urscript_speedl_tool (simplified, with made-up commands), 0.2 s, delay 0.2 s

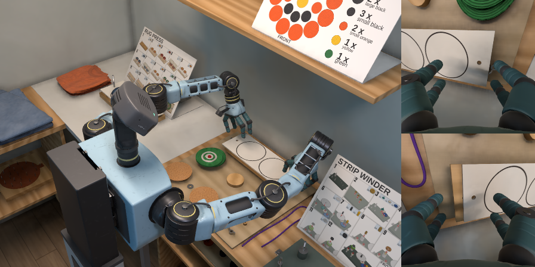R 370 1172 1208, -17 95 26, -60 -31 74, 77, tips 19 -47 131, 19 47 132, -19 47 131, -19 -47 131. L 169 1154 1461, 22 95 -22, -59 31 75, 78, tips 19 47 131, 19 -47 131, -19 -47 131, -19 47 131. Base. Camera 1257, 1 63 78, 100 -1 0

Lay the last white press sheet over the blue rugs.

right: speedl(in_tool([-0.001, -0.025, 0.074, 0.00, 0.00, 0.00]), a=5)
right: rq_move(77)
right: set_thumb([0.000, 0.000, 0.000])
right: set_index([0.000, 0.000, 0.000])
right: set_middle([0.000, 0.000, 0.000])
right: set_ring([0.000, 0.000, 0.000])
left: speedl(in_tool([0.004, 0.026, 0.074, 0.00, 0.00, 0.00]), a=5)
left: rq_move(77)
left: set_thumb([0.000, 0.000, 0.000])
left: set_index([0.000, 0.000, 0.000])
left: set_middle([0.000, 0.000, 0.000])
left: set_ring([0.000, 0.000, 0.000])
set_base([0.000, 0.000, 0.00])
